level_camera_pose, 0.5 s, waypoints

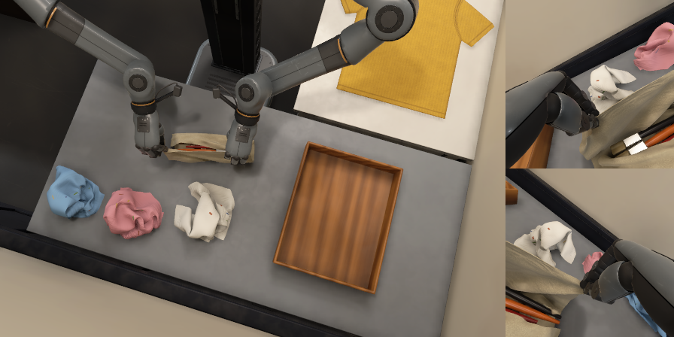R -258 1034 272, 10 98 -15, -13 -14 -98, 0, tips 14 43 123, 23 46 124, 6 51 127, -13 48 121. L -64 1033 253, -18 98 -11, 12 14 98, 0, tips 17 -39 124, 24 -51 125, 6 -47 125, -13 -48 121. Base. Camera 1165, 0 98 20, 100 0 0
R435758318510598485487486402000t500500500i500500500m500500500r500500500 L484758313482598489512514598000t500500500i500500500m500500500r500500500 B500500500

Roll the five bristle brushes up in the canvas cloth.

R437755320509598482487483402000t507524489i499486493m500488493 L485757315481597485512518598000t504471487i498519491m500507496
